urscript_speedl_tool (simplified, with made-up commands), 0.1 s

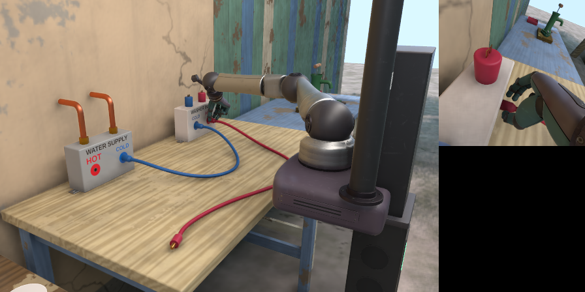R -28 446 1606, -26 94 22, 57 -4 82, 28, tips 15 25 125, 24 68 125, 6 68 125, -10 41 65, -22 39 59. Base. Camera 521, 0 34 94, 100 0 0

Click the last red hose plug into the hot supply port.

speedl(in_tool([-0.064, -0.026, -0.166, 0.04, -0.01, -0.08]), a=5)
rq_move(181)
set_thumb([0.000, 0.000, 0.000])
set_index([0.000, 0.000, 0.000])
set_middle([0.000, 0.000, 0.000])
set_ring([0.000, -0.012, -0.002])
set_little([0.000, 0.000, 0.000])
set_base([0.000, 0.000, 0.00])
